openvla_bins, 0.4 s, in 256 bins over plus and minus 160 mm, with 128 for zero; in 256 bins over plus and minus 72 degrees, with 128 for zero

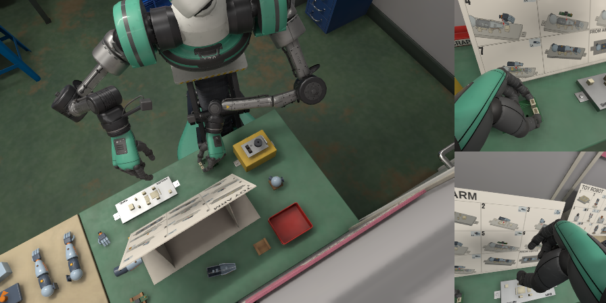R -216 43 843, 32 38 87, 1 91 -40, 26, tips 15 18 124, 15 75 125, 6 43 74, -10 40 66, -21 39 60. L -93 49 1120, -47 61 64, -50 -78 38, 13, tips 15 -28 124, 15 -68 125, 7 -45 63, -10 -42 56, -22 -42 51. Base. Camera 1070, -6 -40 -91

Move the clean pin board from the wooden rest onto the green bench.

128 128 128 128 128 128 68 128 128 128 128 128 128 128 128 128 128 128 128 128 128 128 128 132 138 128 128 128 0 127 133 129 127 123 130 128 128 128 128 128 128 128 128 128 128 128 128
